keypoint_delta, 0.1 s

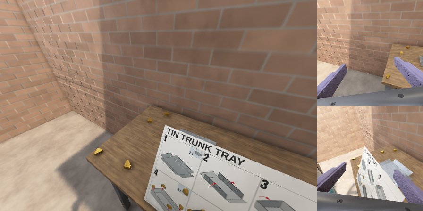R 302 171 39, -64 36 68, 76 35 54, 128. L -469 118 140, 13 42 90, 99 -4 -12, 128. Base. Camera 531, 0 54 84, 100 0 0

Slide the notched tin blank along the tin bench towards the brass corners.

R500500500 L505477543473516488556499501 B500500500
